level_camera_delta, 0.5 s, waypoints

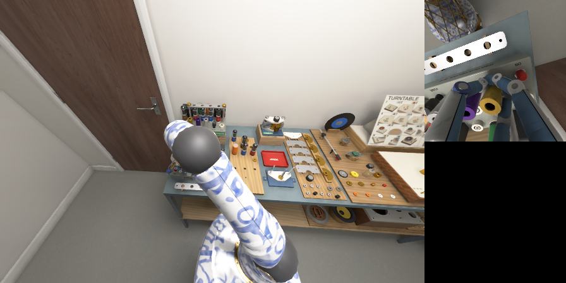R -155 667 405, 1 100 -1, -61 2 79, 24, tips 0 -14 148, 7 -16 142, 26 7 129. Base. Head 3 48. Camera 1614, 0 74 67, 100 0 0

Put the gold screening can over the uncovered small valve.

R498522506502500501538t500548463i457495452m508472476
